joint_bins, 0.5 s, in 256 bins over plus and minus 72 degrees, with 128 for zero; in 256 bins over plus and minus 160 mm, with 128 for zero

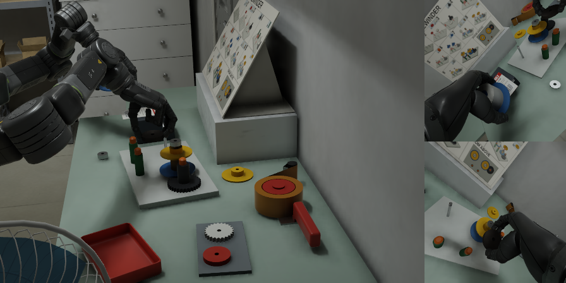R joints 128 40 -92 109 79 -85 71, 530 -128 999, 1 0 -100, 100 -2 1, 47, tips 15 15 125, 24 76 125, 7 77 125, -10 42 56, -22 42 51. L joints 99 54 -47 121 83 -100 43, 454 207 1019, 0 0 -100, -95 31 0, 80, tips 16 -1 125, 21 -94 125, 4 -98 126, -12 -95 121, -27 -90 109. Torso joints 160. Base. Camera 442 -1449 1537, 16 90 -40, 98 -19 -4

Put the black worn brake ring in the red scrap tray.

127 163 126 146 125 128 119 85 128 128 128 128 128 128 128 128 128 128 128 128 128 128 128 129 129 125 128 128 130 128 175 127 128 128 128 128 128 128 128 128 127 128 129 128 128 128 129 128 128 128
